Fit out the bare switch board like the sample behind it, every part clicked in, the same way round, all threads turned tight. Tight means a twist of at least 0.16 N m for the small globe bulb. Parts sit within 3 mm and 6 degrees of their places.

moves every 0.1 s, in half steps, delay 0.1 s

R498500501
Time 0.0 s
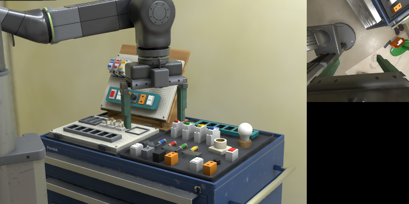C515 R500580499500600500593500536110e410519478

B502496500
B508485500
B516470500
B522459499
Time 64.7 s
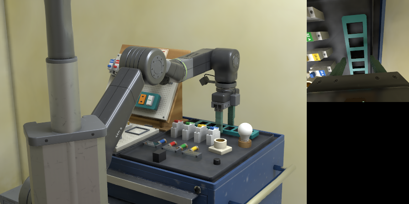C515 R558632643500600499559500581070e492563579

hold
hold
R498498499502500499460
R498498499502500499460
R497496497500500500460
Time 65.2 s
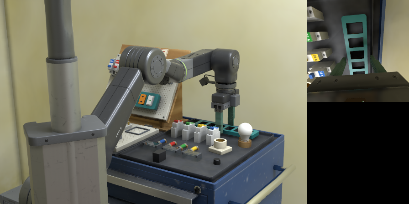C515 R558632643500600500559500581070e492563578

R499498496500500500460
R499498498500500500490
R499498498500500500490
R498480499500500500490
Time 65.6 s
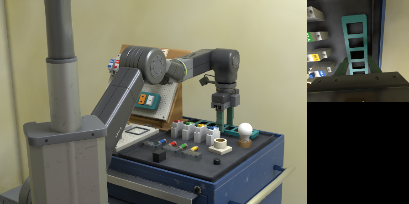C515 R558632643500600500559500581055e492563578

R497450497
R497420497
R496402495
R475414486
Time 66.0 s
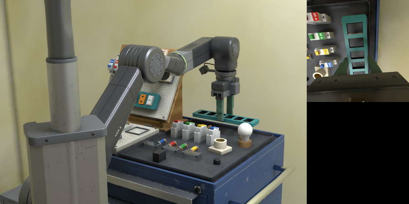C515 R558619643500600500559500581055e492562578

R439444467
R412470452
R404490445
R405502447
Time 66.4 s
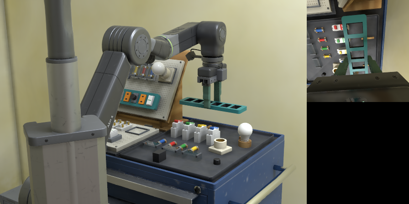C515 R544609635500600500559500581055e482548569

R406504451
R402504454
R400504459
R396504468
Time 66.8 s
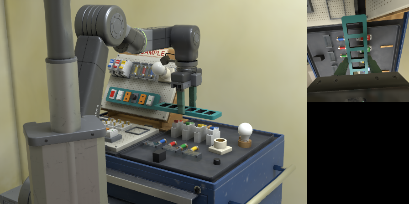C515 R523611625500600500559500581055e468533555

R395504479
R393504488
R391504497
R391502505
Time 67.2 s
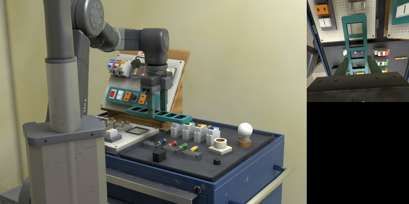C515 R502612621500600500559500581055e456526545

R394502513
R395504516
R396504520
R397504524
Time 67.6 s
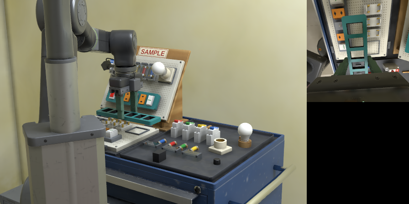C515 R475613625501600500559500581055e447524542

R397504526
R407506523
R424508517
R447514510
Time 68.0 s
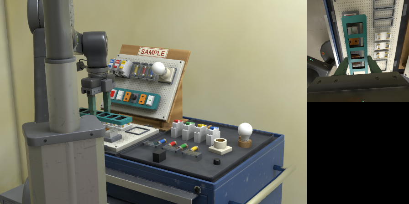C515 R454615630501600500559500581055e441524544

R471522506
R488520501
R496510499
hold
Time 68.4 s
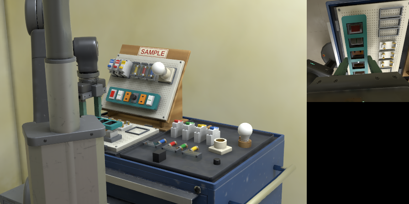C515 R448619632500600500559500581055e438525546

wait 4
R501498498
hold
R501498498500502500500
hold
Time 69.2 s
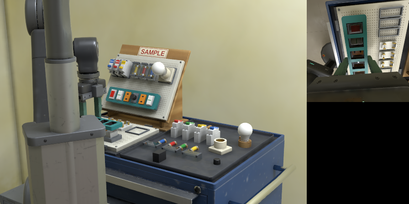C515 R448619632500600500559500581055e438525546

hold
R498510499
R498520499500498500500
R499520498
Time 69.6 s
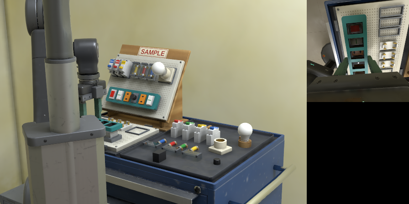C515 R448620632500600500560500580055e438526547

R499516498
hold
R499502498
hold
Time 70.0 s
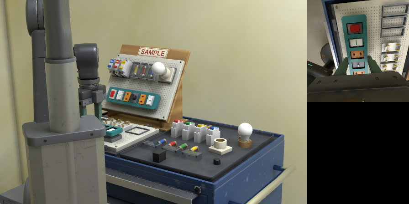C515 R448624632500600500559500581055e438526548

hold
R499506496
R499514496
R499516498
R499518498
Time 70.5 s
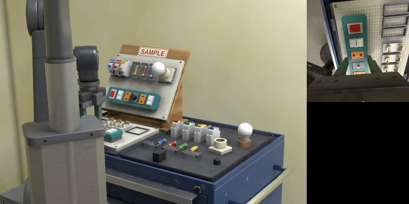C515 R448626632500600500559500581055e438527549

R499524498
R499532498
hold
R499528498
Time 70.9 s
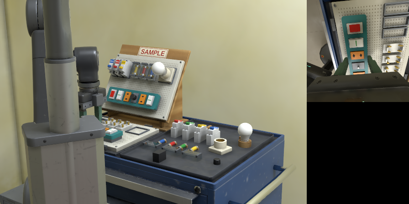C515 R448626632500600500559500581055e438527550

R499512498
R499498498
R499494498
hold
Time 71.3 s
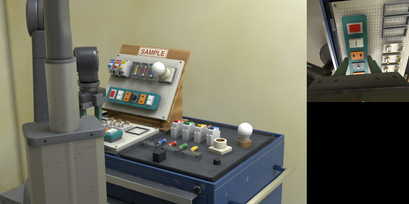C515 R448626632500600500559500581055e438527549

hold
R499494498500500500515
hold
hold
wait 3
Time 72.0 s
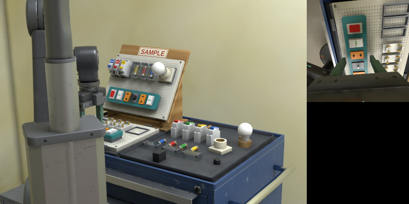C515 R448626632500600500559500581070e438527549

R508486492
R521464484
R544458471
R573472455
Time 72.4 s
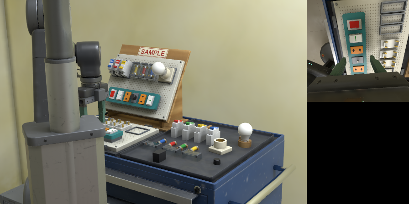C515 R451621630500600500559500581070e439525546

R589490447
R592500444
R592504444
R592508444
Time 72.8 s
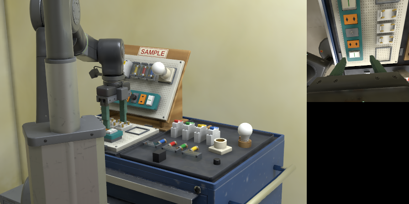C515 R471619619500600500559500581070e444523538

R592508444
R592506444
R590506444
R590508444
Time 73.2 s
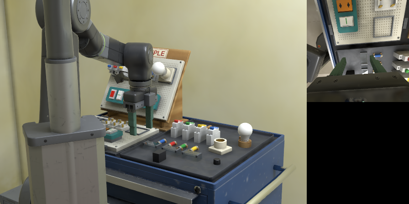C515 R492621606499600501559500581070e450522534

R592508444
R593508446
R591506446
R591506446
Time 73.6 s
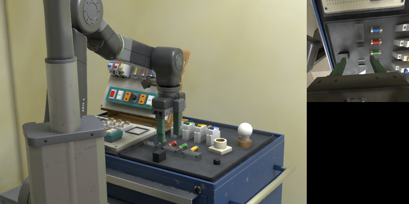C515 R513623594499600501559500581070e456522533

R591506446
R591508446
R582508451
R567510459
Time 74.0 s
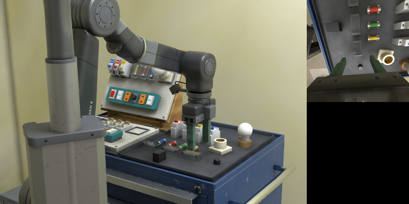C515 R534624582499600501559500581070e465524534

R548514470
R530522479
R516518489
R503508497
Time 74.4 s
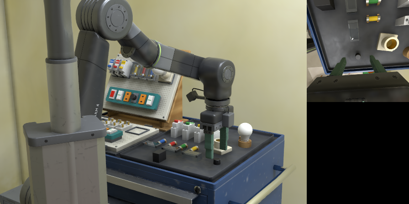C515 R543628576500600500559500581070e472526535

hold
hold
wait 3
R496500501
hold
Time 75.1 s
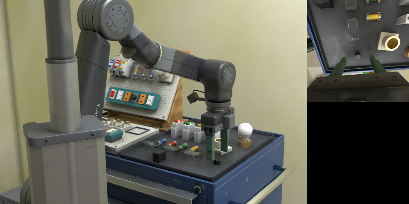C515 R544629576500600500559500581070e473527535

hold
hold
R498512499500500500464
R498524499
R498524501
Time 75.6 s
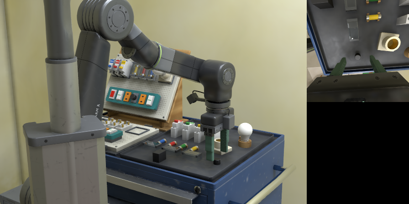C515 R543630576500600500559500581070e473527535

R498516501
R498508499
hold
hold
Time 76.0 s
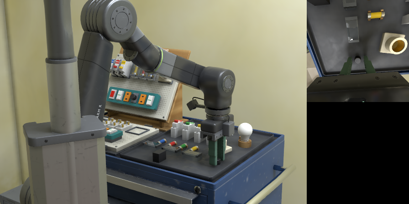C515 R543634577500600500559500581034e475528537

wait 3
R498498501500502500466
hold
R498498499500500500500
hold
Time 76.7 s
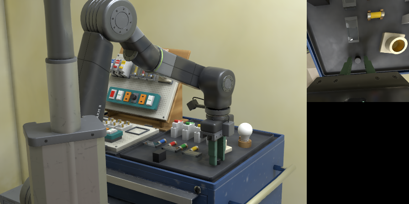C515 R543634577500600500560500580026e474528537

hold
R500500500
R493486504
R480460510
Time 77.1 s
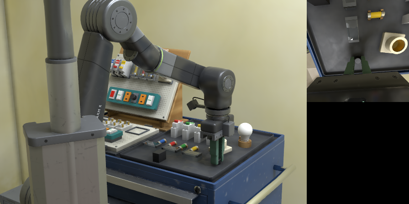C515 R543634577500600500559500580019e475528537

R458448522
R433458537
R416470548
R408480552
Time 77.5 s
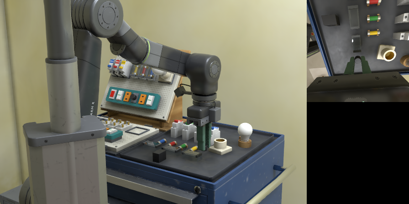C515 R532625583500600500559500580019e467525534

R407486553
R408488552
R408490552
R408488552
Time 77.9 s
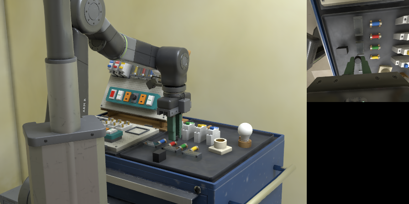C515 R512622595500600500559500580019e457522533

R406488551
R406488551
R408488550
R408488552
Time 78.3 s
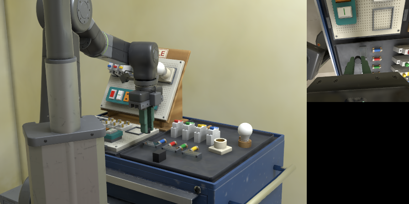C515 R491619606500600500559500580019e451522533

R408488552
R408488552
R408488552
R410490550
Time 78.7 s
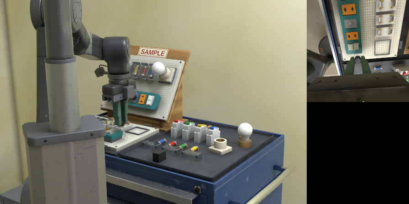C515 R471617618500600500559500580019e445522536

R419492545
R431498537
R449508526
R471518514
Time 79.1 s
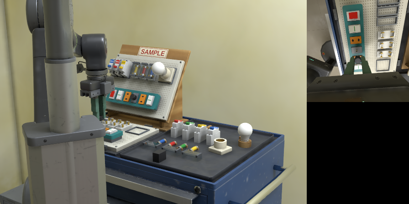C515 R456616627500600500559500580019e441524542

R487518506
R496508501
R499500498
hold
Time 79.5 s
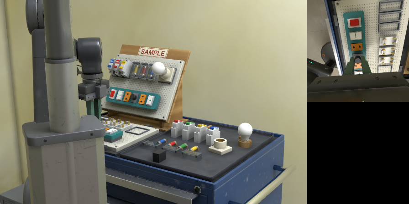C515 R451619629500600500559500580019e439525545

hold
hold
hold
R501498496
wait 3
R499502498
R499506498
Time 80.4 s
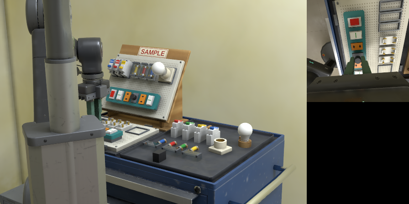C515 R452619629500600500559500580019e439525544

R499510498
R499512498
R499518498
R499522498
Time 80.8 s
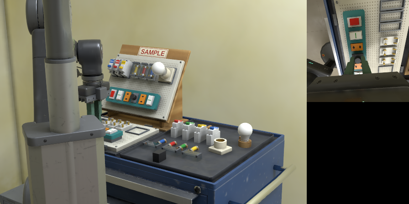C515 R452621629500600500559500580019e439525545

R499524498
R499532498
R499532498
R499528498
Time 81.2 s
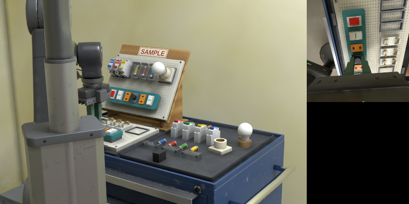C515 R451622629500600501559499580019e439525546

R499510498
R499494498
R499490498
hold
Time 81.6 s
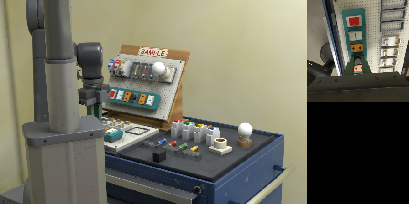C515 R451623629500600500559500580019e439525546

hold
R501490498500500500540
R501490498500500500540
R499490498500500500540
R499490496500500500540
R499500496500500500528
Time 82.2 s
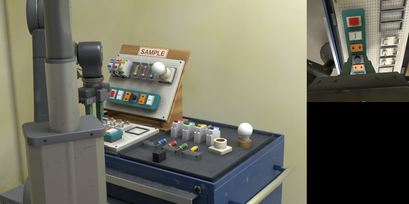C515 R452621629500600501559500580044e439525545

hold
hold
hold
R510488497
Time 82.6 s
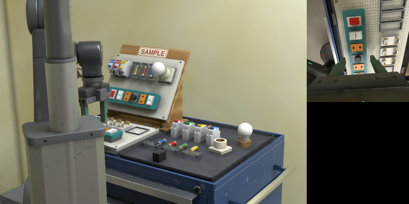C515 R452621629500600501559500580072e439525545

R528470495
R554468493
R583480492
R601492489
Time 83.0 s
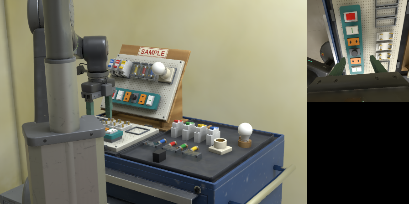C515 R458617629500600501559500580072e441524544

R605496488
R605498488
R605498490
R606498492
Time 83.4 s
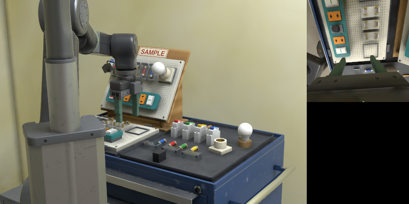C515 R481616627499600501559500580072e449525546

R604496492499500498500
R604498492
R604498494
R603496499
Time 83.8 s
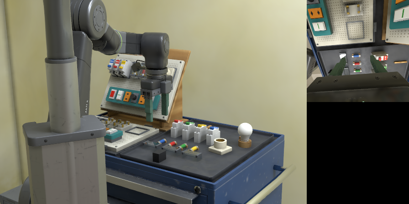C515 R505616625499600500559500581072e458529551

R602496501
R592498502
R577502500
R556510499
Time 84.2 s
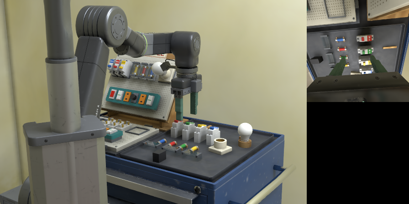C515 R528615626499600500559500581072e470535557

R535516501
R516516500
R506506498
hold
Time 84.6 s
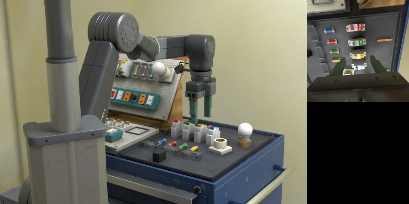C515 R537618626500600500559500581072e475538560

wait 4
R498498499
hold
hold
R498540499
R497578497
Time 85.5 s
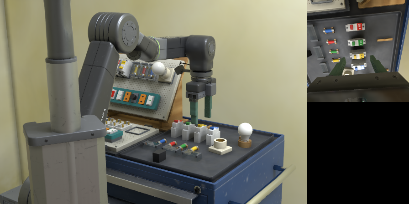C515 R537619626500600500559500581072e475538560

R499566498
R499530498
R497510497
R497502497
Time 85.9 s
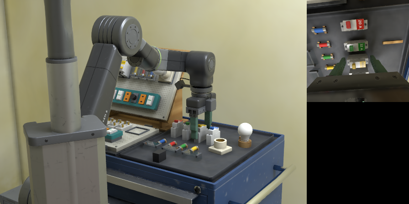C515 R537631626500600500559500581072e477541563

hold
R499498498
R499498498500500500460
R499498498500500500460
R499498498500500500460
hold
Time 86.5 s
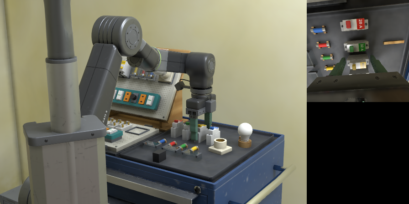C515 R537632626500600500559500581072e477541563

R498498499500500500460
R498498499500500500490
R498494499500500500490
R497466497500500500490
R493434498
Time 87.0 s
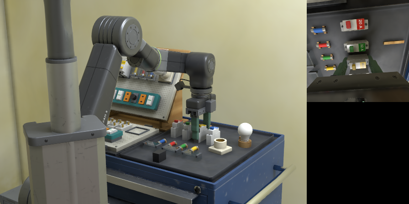C515 R537632626500600500559500581057e477541563

R478414496
R457410495
R431432496
R406462497
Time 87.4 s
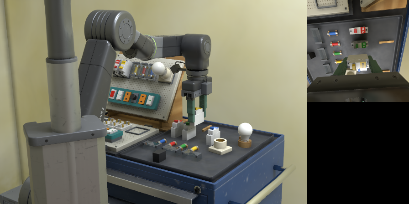C515 R532615626500600500559500581057e472536558

R395488504
R394502515
R398510528
R398508536
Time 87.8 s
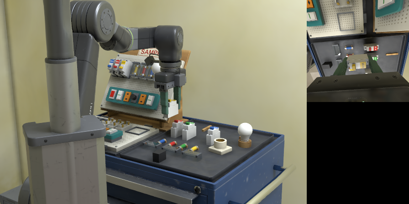C515 R510611627500600500559500580057e460530552

R400506544
R404504549
R407506554
R410506558
